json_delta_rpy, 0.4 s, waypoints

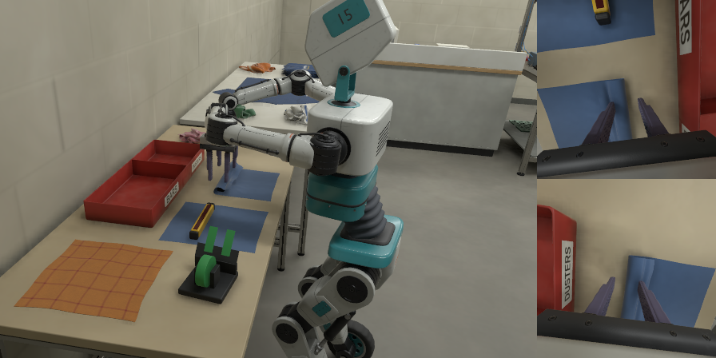R 556 -139 44, 0 0 -100, -96 -27 0, 50. L 518 -4 43, 0 0 -100, 96 27 0, 50. Base. Camera -272 1360 770, 36 -84 -42, -91 -41 5

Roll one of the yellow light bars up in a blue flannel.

{"right": {"position": {"x": -16.5, "y": -4.8, "z": -8.0}, "rotation": {"roll": 0.0, "pitch": 0.2, "yaw": 0.0}}, "left": {"position": {"x": -16.0, "y": -5.0, "z": -7.2}, "rotation": {"roll": 0.0, "pitch": 0.1, "yaw": 0.0}}, "base": {"forward": -0.1, "left": -0.1, "turn_left": 0.0}}
